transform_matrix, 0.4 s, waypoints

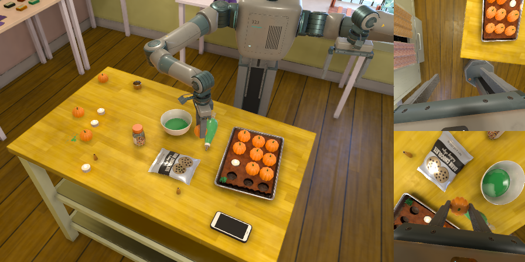R 658 -221 116, -1 0 -100, -91 -41 1, 56. L 429 325 323, 0 0 -100, 0 -100 0, 128. Base. Camera 1614 -67 1075, -70 -13 -71, -19 98 2
right matrix: 0.412 -0.911 -0.008 0.658 -0.911 -0.412 -0.003 -0.221 -0.001 0.008 -1.000 0.116; gripper: 0.056
left matrix: 1.000 0.000 -0.002 0.429 0.000 -1.000 0.001 0.325 -0.002 -0.001 -1.000 0.323; gripper: 0.128
base: 0.000 0.000 0.000

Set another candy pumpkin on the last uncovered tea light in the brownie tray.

right matrix: 0.511 -0.859 0.000 0.718 -0.859 -0.511 -0.003 -0.075 0.003 0.001 -1.000 0.090; gripper: 0.053
left matrix: 1.000 0.000 -0.002 0.429 0.000 -1.000 0.001 0.326 -0.002 -0.001 -1.000 0.323
base: 0.000 0.000 -0.001
